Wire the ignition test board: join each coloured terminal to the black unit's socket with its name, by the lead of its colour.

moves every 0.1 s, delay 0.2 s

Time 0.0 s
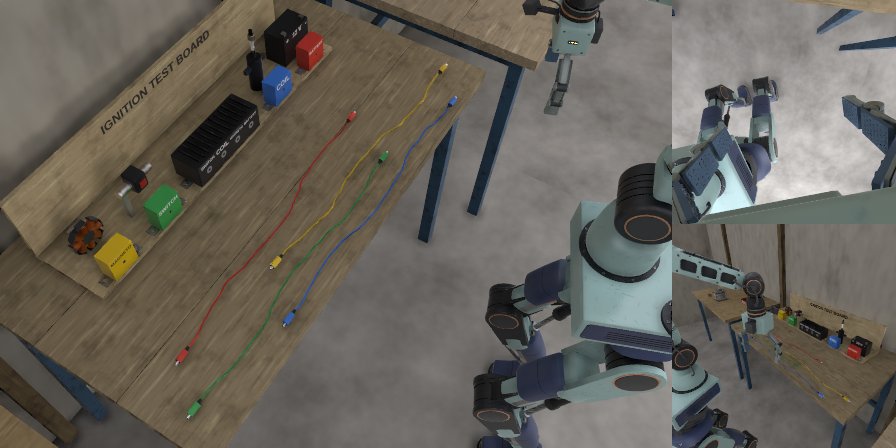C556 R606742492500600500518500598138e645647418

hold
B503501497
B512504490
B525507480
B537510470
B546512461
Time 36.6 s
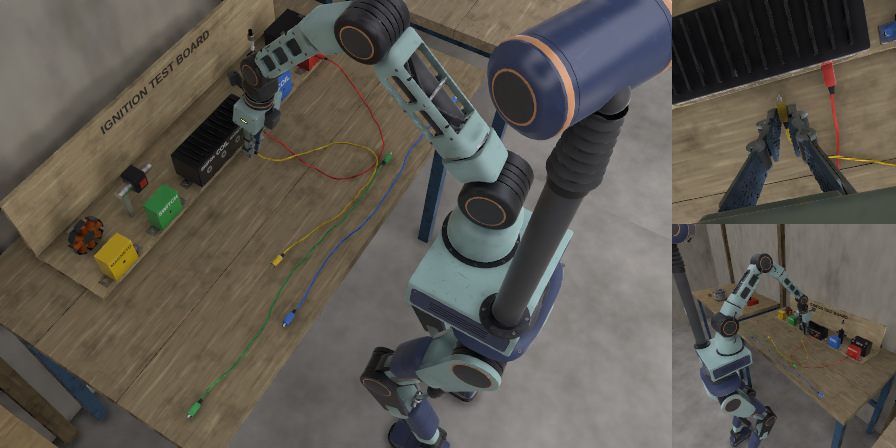C556 R450801502482598511553500585011e511672453

R498499504
R499500505501500500500
R499500505
R498500504
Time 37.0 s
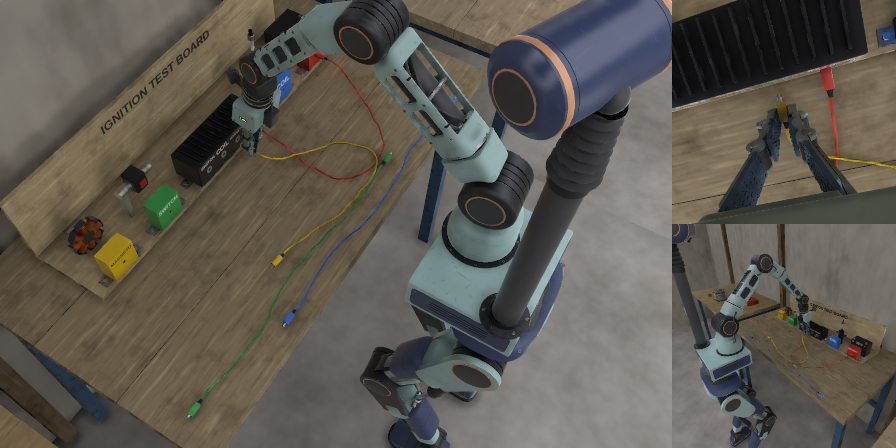C556 R449800503482598511553500585011e511672453

R498500505
R498500505501500501500
R498500505
R498500504
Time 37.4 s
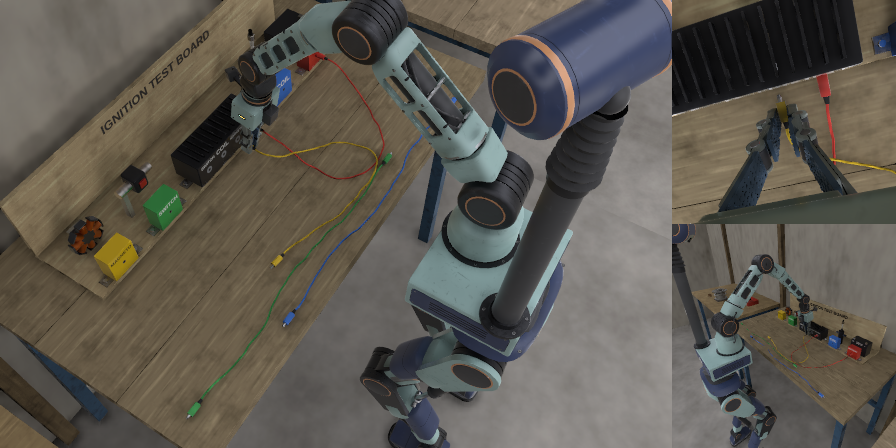C556 R448800505482598512553499585011e511673454

R496500503
R495500503
R495499503
R495499503
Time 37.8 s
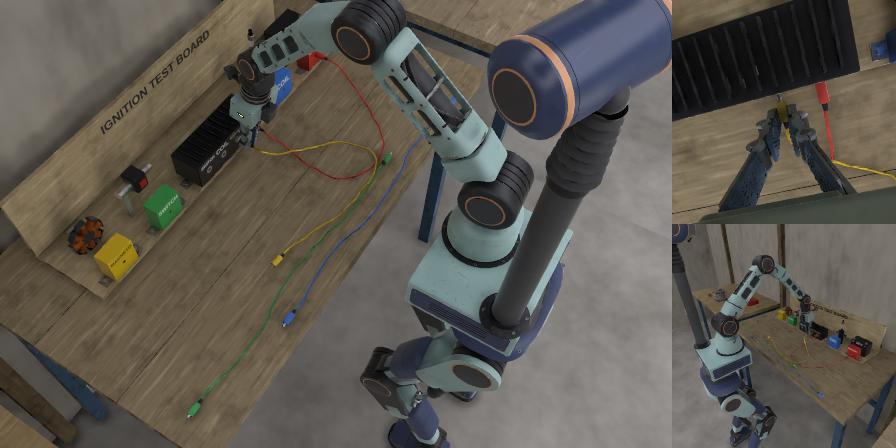C556 R447800507481597512553499585012e510674455

R494499504
R492499505
R491499505
R490499506
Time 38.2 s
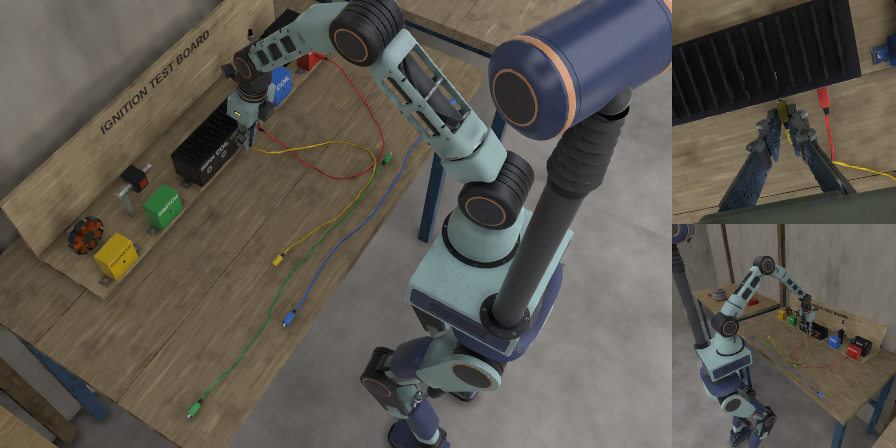C556 R446800508482598512553499585011e509675455

R489499507
R490498506
R488498507
R486498509
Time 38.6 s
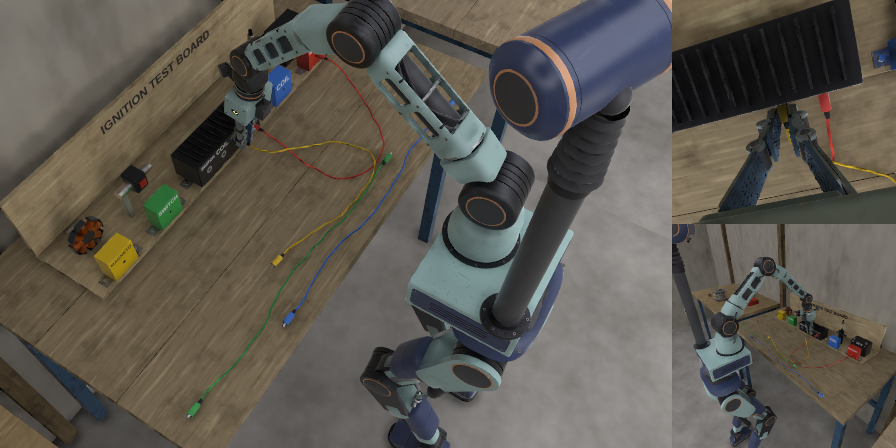C556 R445800508483598511553499585011e508676456

R499501501500500500500
hold
R500502500
hold
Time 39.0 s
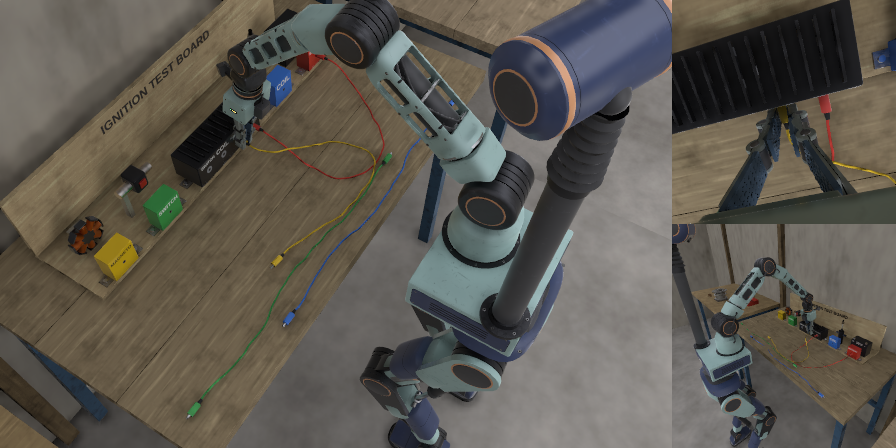C556 R445800509484598511553499585011e508677456

hold
hold
R501502499
R502502499
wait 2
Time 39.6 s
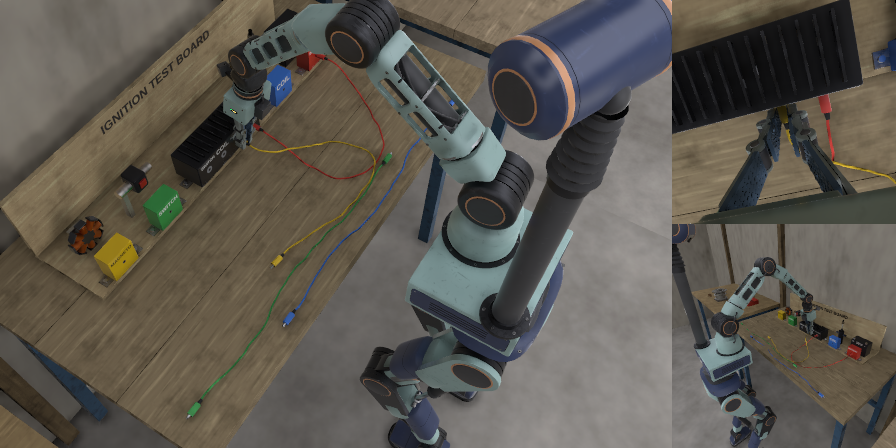C556 R445800509484598511553499585011e508677456

R500500500500500500500
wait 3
R500500500500500500518
hold
hold
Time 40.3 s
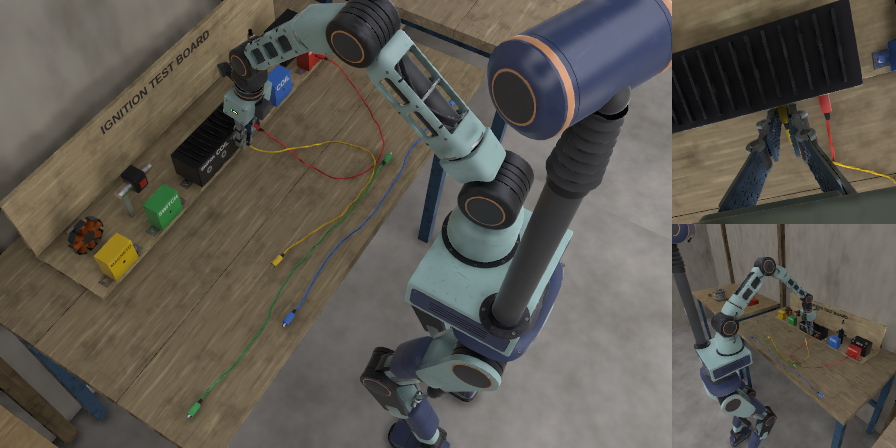C556 R445800508483598511553499585012e508676456

hold
R501496499
R504485497499500499500
R507476494499497499500
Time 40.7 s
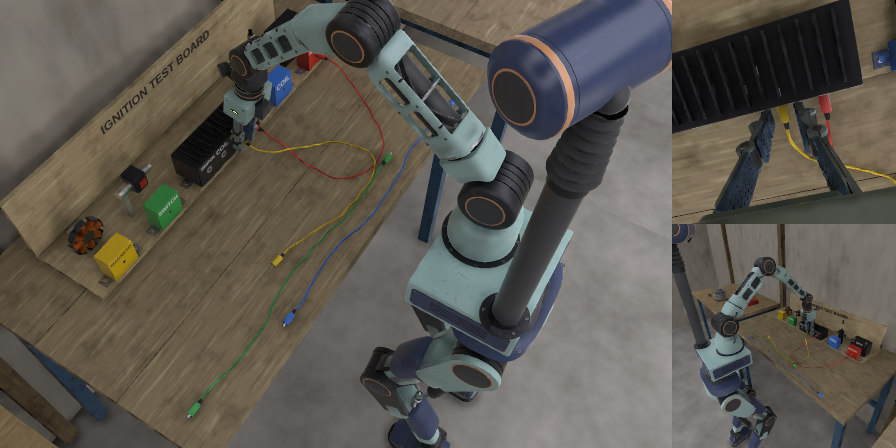C556 R445800509483598511553499585030e508676456

R508474489500490500500
R508477483500484500500
R509484476500482500500
R510492471500482500500
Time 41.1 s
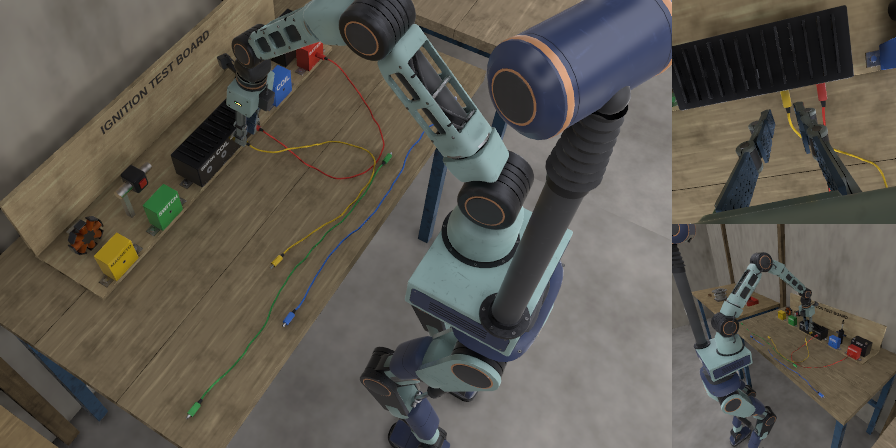C556 R447790505483598509544499590030e513671454

R510498468500482500500
R509501468500482500500
R509501468499482499500
R510501468499482500500
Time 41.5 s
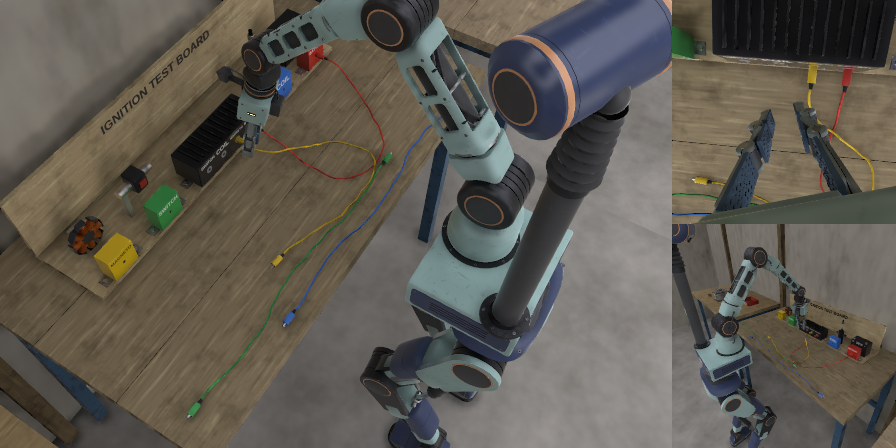C556 R452787492481598504518499598030e521664451

R510502468500482500500
R509501468500482500500
R509501468499482499500
R510502468499482499500
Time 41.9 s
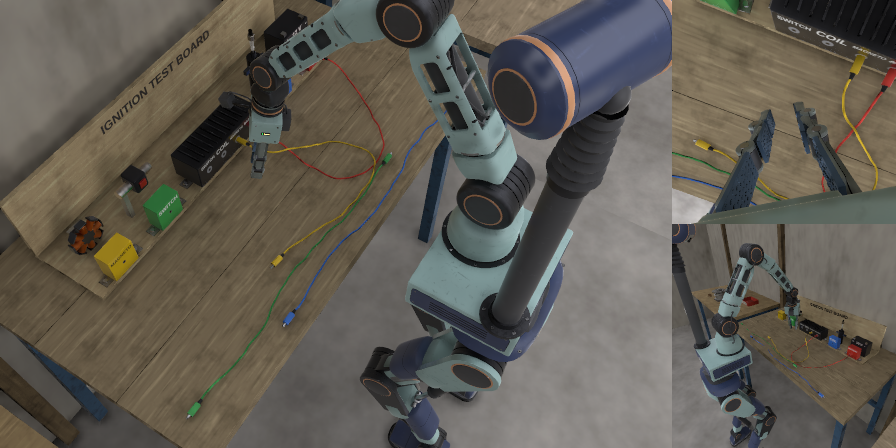C556 R455788479480598500494499600030e526660449

R510502468499482500500
R510503468500482500500
R510504468500482500500
R510505468499481500500
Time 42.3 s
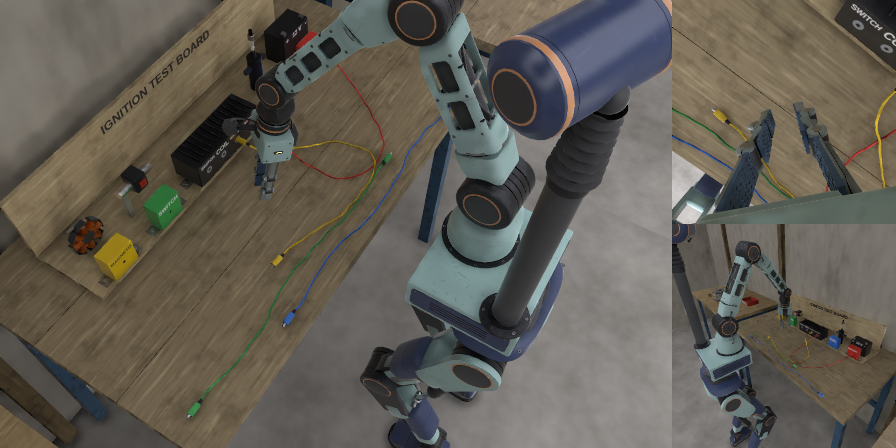C556 R460788464481598493464500593030e530657447

R510507470499482500500
R510510469499482500500
R509512469500482500500
R509513471500482500500
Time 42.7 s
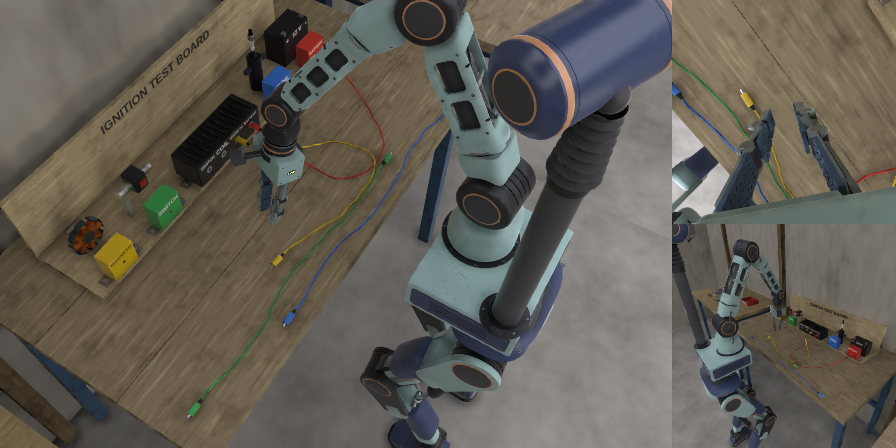C556 R464791450484598488439500579030e532656445

R508514475499484500500
R507513480499486500500
R505510486500490500500
R503507491500493500500
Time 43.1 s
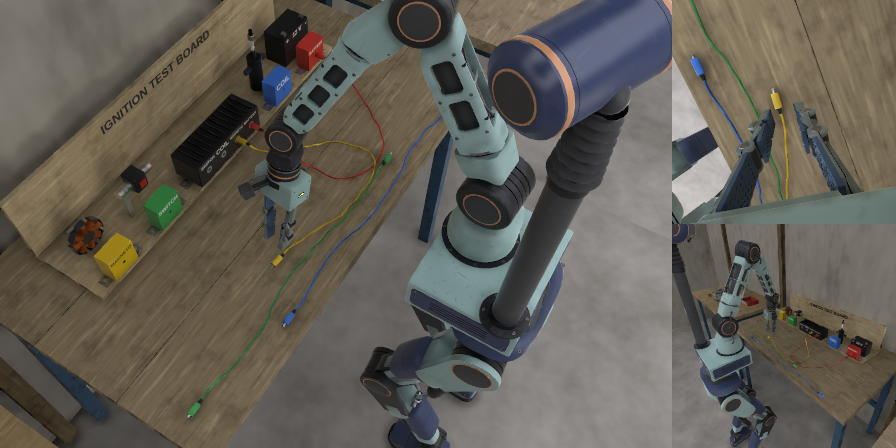C556 R468797438487598484421500561030e529657446

R501503495
hold
hold
R500507501500502500494
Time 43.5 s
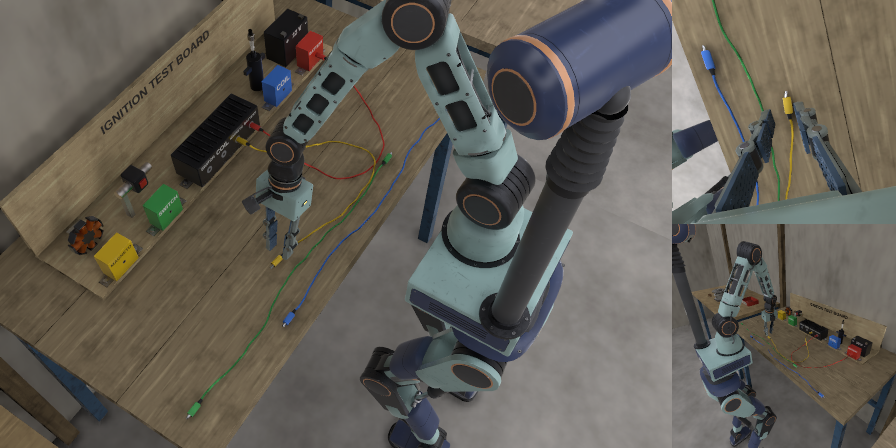C556 R469799434489598483416500554030e527659446

R499514502500505500500
R498517501499506500500
R498516501499505500500
R499515502500503500500
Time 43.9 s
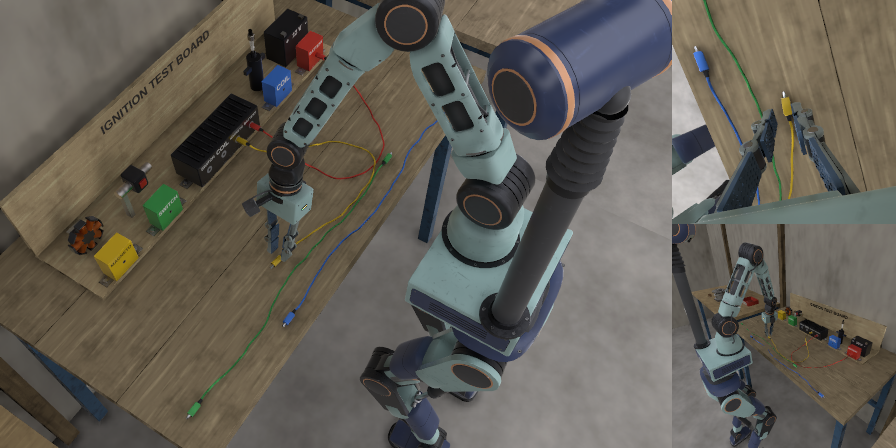C556 R468803435488598484419500558024e525660447

R499512501
R499508500500501500500
R500506501
R500503501
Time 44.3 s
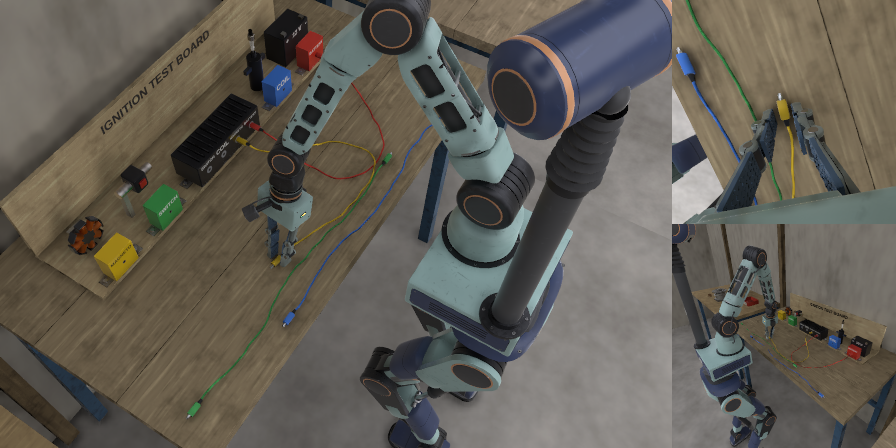C556 R468809435488598483421500561024e520664449

hold
R501502500500500500476
hold
R501502500
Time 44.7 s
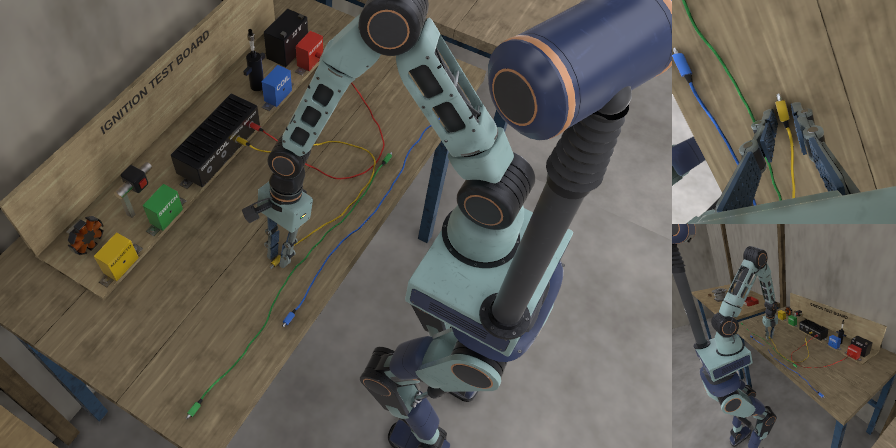C556 R468810435487598483421500562023e519665450

hold
hold
hold
hold
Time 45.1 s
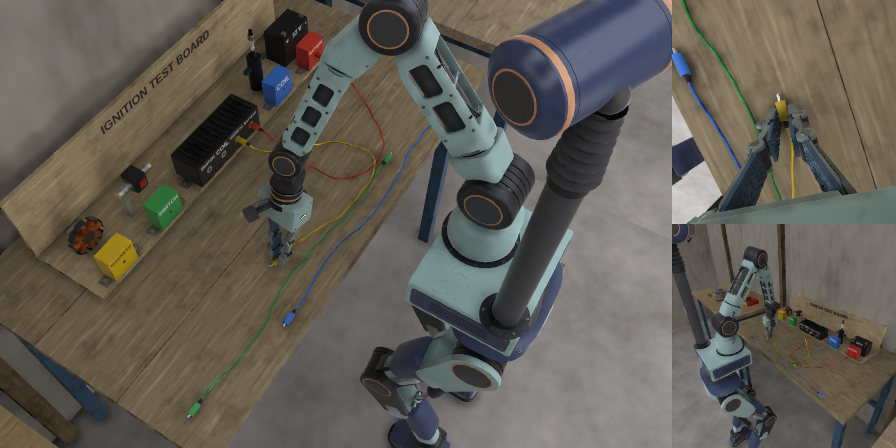C556 R468810435487598484421500562012e519665450

hold
R497489498500501499500
R493477497500503499500
R489471495500509500500
R486472494500515500500
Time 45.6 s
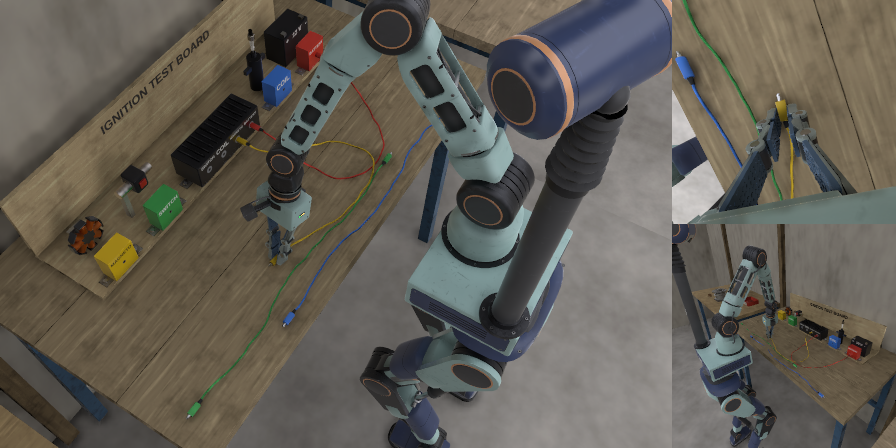C556 R467807435488598484422501563012e520664449

R480474492500518500500
R475478489500519500500
R471485488500519500500
R468492487500519500500
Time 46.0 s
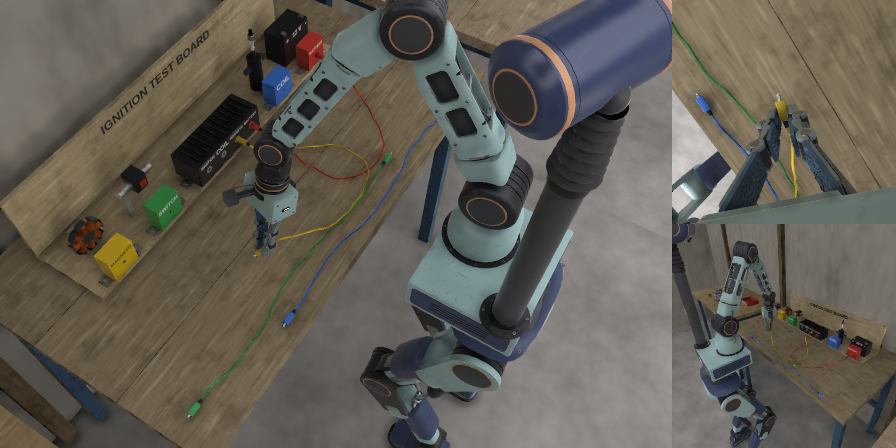C556 R461796433485598486436500576012e525658440

R467498486500519500500
R467500486500519501500
R468502486500519501500
R467502486500519501500
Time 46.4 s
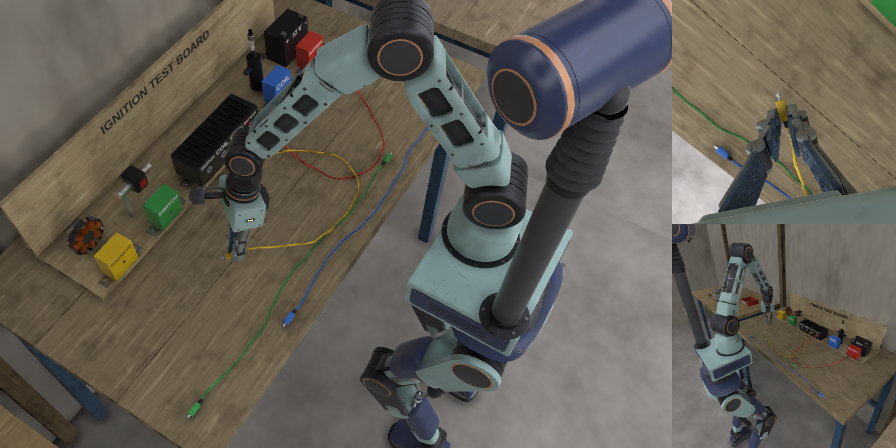C556 R447792427482598491460501592012e520659431

R467502486500519500500
R467501486500519501500
R467502486500519501500e482517472
R468502487500519500500e482519473
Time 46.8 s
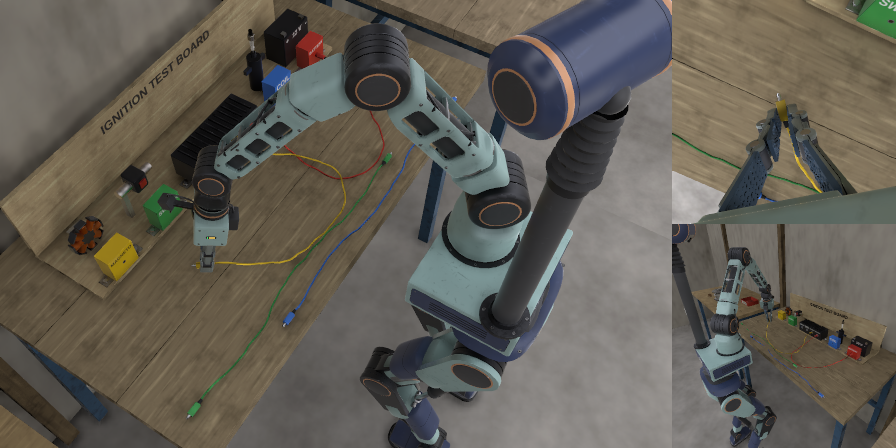C556 R433793421480598497488501599012e512665422

R467502487500519500500
R467503490500519501500
R466506493500519501500
R466509498500518501500
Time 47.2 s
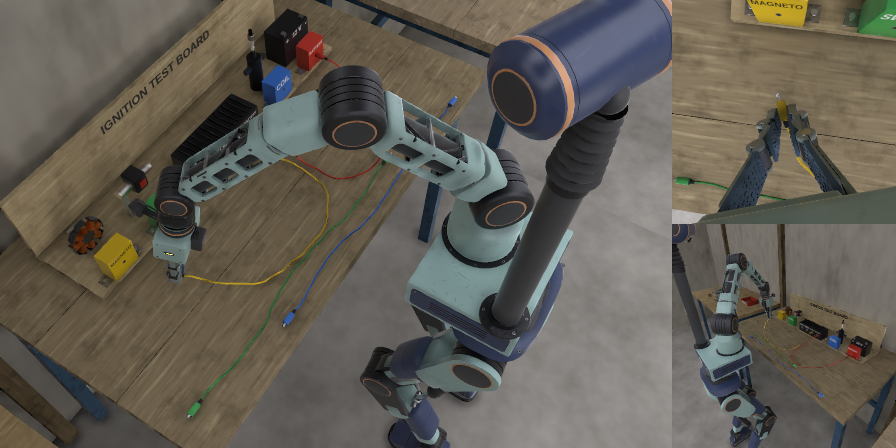C556 R416794415481598503520501598012e503673411

R469510504500517501500
R475510508500515501500
R481510509500510501500
R485509509500506501500
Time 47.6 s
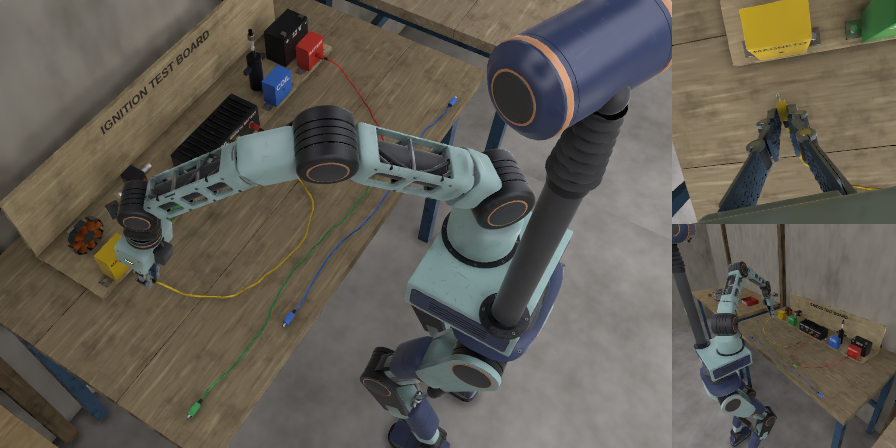C556 R403797415482598509546500589011e494686405

R492505505
R498501501500500500500
hold
hold
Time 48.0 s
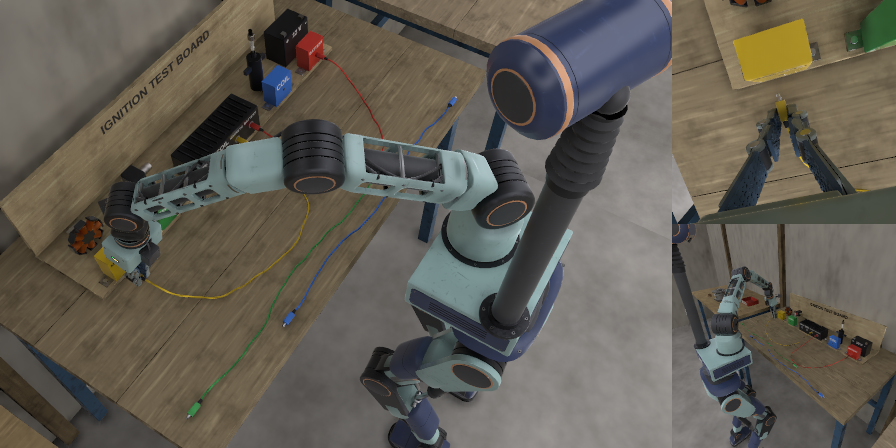C556 R397800418482598510553501585011e489694406

hold
R499499502
R498499504501500501500
R497500505
R497500505
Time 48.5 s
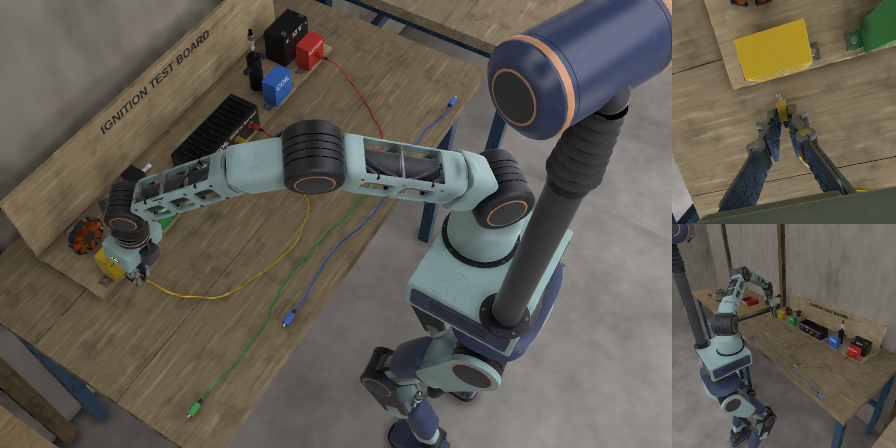C556 R397800418482598510553500585011e489694406

R498500506
R498500505501500501500
R498500505
R497500504
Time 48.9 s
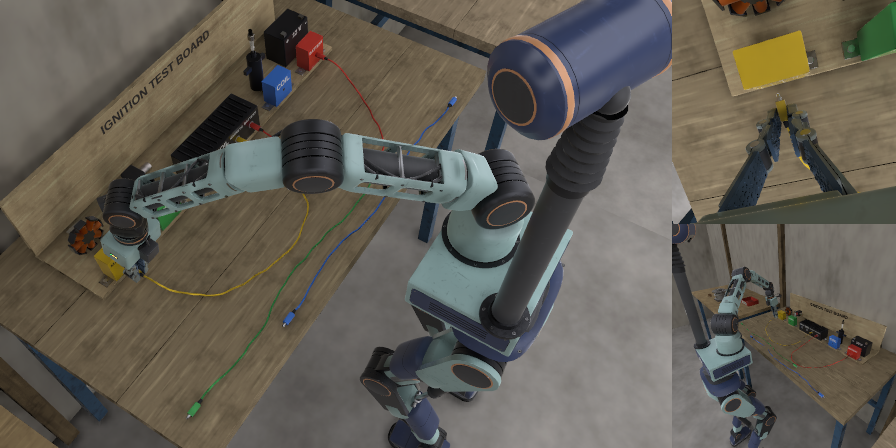C556 R396800420481598511553500585011e489695407

R496500505500501501500
R496500504
R496500503500500500500
R495500502
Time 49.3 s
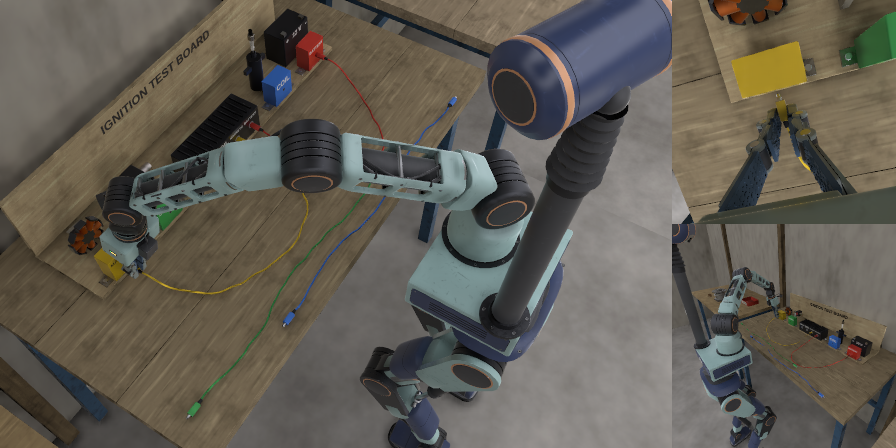C556 R395800422480597512553500585011e488695407

R494499503
R493499504
R492499505
R491499505
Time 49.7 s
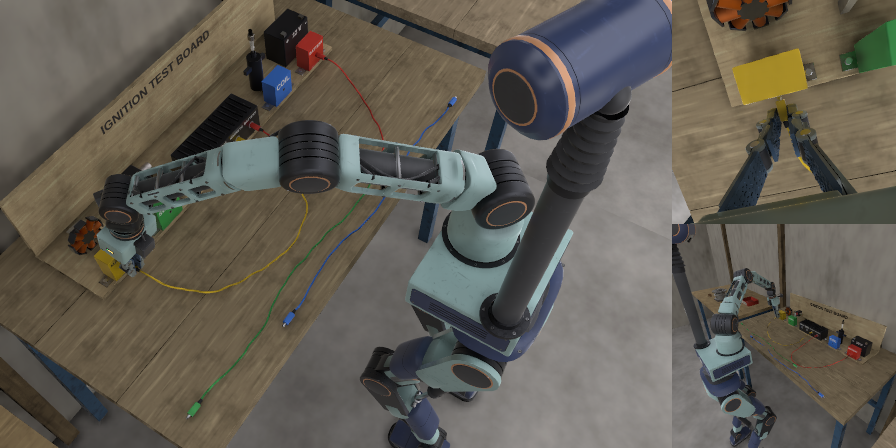C556 R394800423481597512553500585012e487697408

R490499506
R489499507
R490498506
R487498507
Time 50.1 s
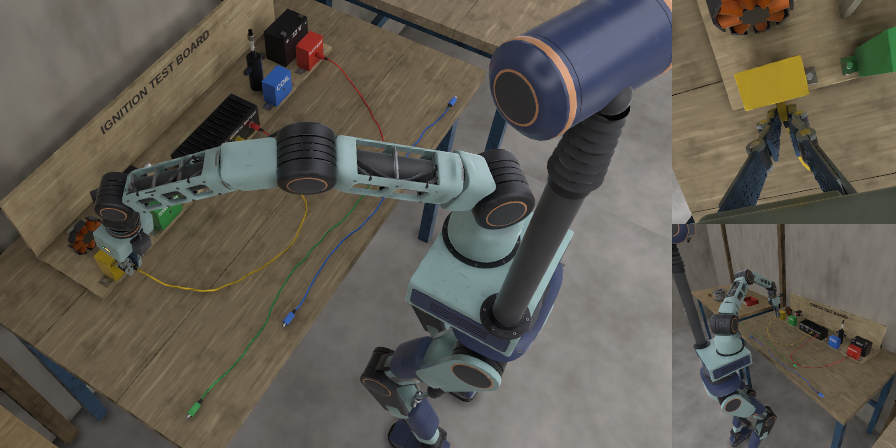C556 R392800424482598512553500585012e486699410

R485498508
R499501500501500502500
hold
R499500501
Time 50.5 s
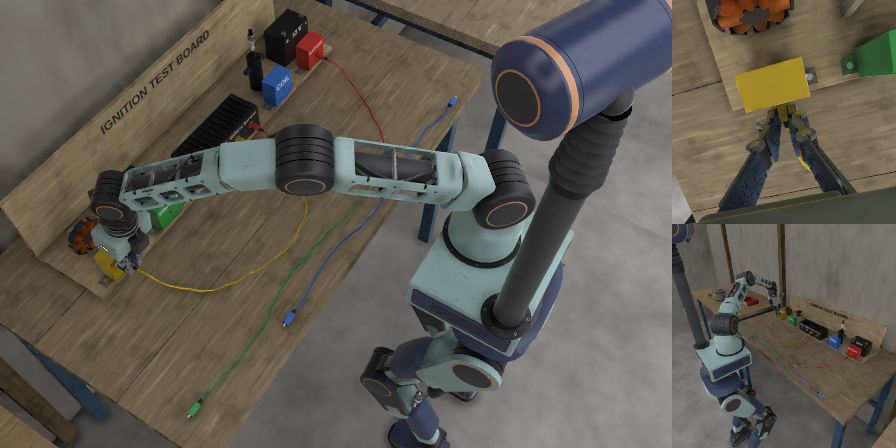C556 R392800424484598511553499585012e485701411

hold
hold
hold
R500499500501500502500
R501499500
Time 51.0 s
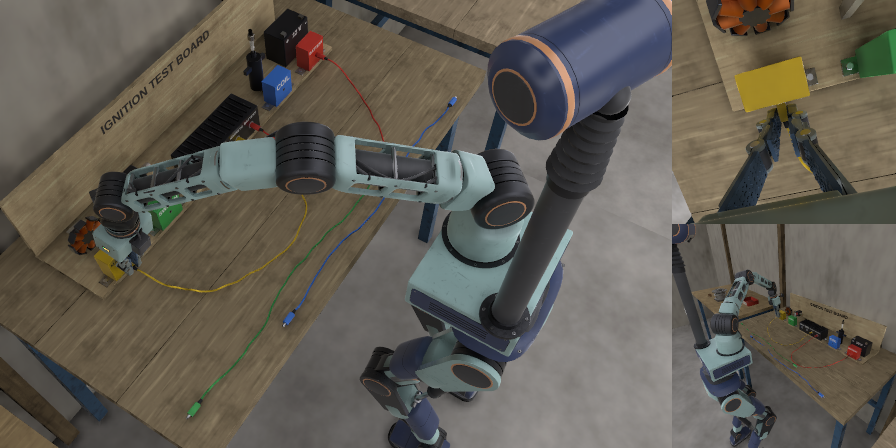C556 R392800424482598512553499585012e486699410

R501499500500500501500
R501498500
hold
hold
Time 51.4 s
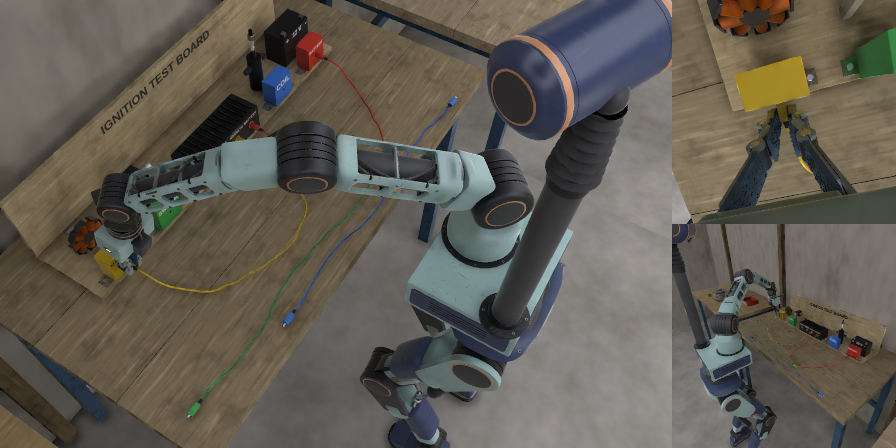C556 R392800424480597512553500585012e487698409

R500499500
hold
hold
hold
R500500500
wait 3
R500500500500500500518
hold
hold
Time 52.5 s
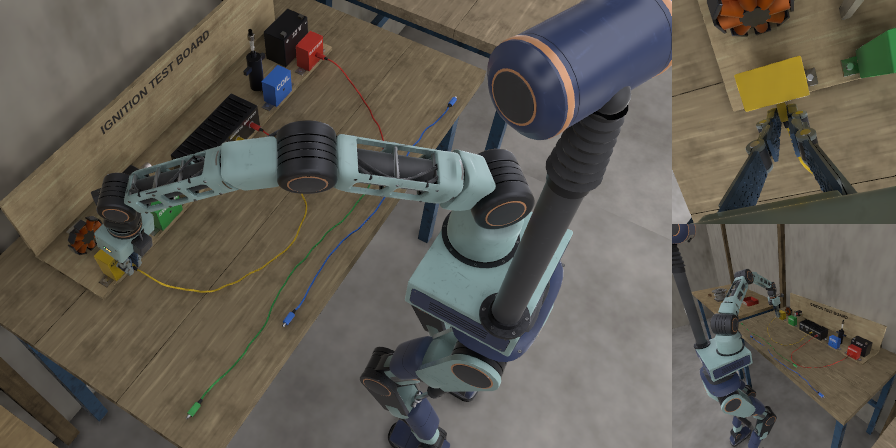C556 R392800424480597512553500585012e487698409

hold
R501497500
R503484498
R509472498500502500500
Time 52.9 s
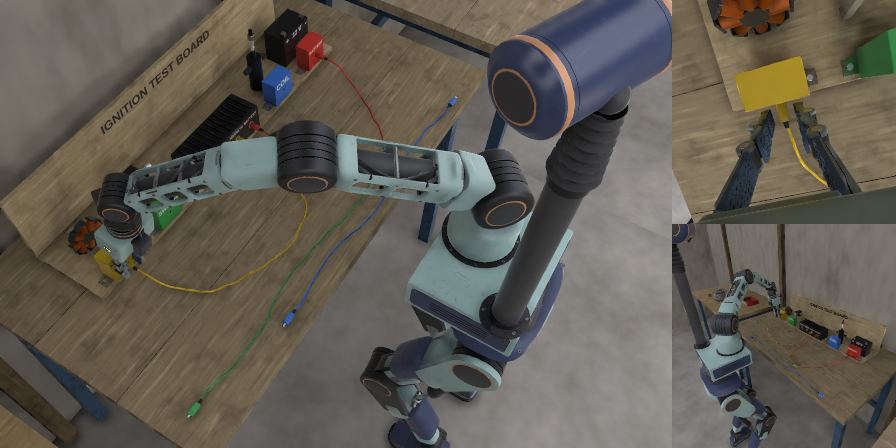C556 R392800424480597512553500585030e487698409

R520467505500508500500
R531471514500513500500
R540483521500515499500
R546495527500516499500
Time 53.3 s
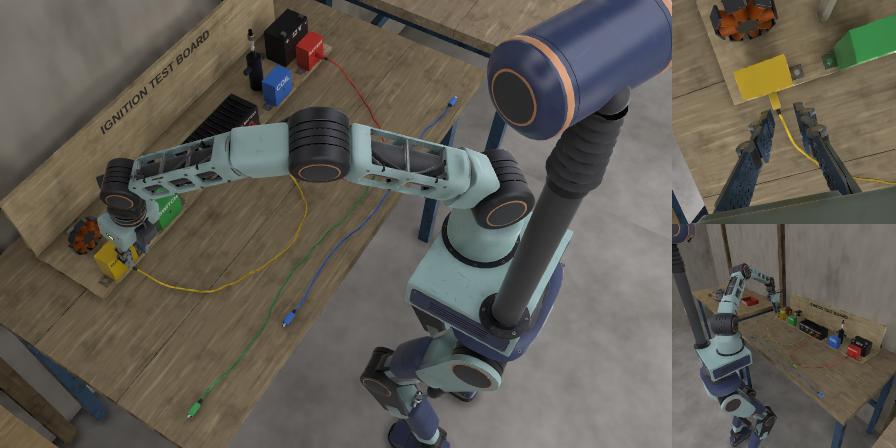C556 R398789425481597514560501580030e492689408

R548501529500516499500
R549501530500516499500
R548501529500516499500
R547502528500516499500
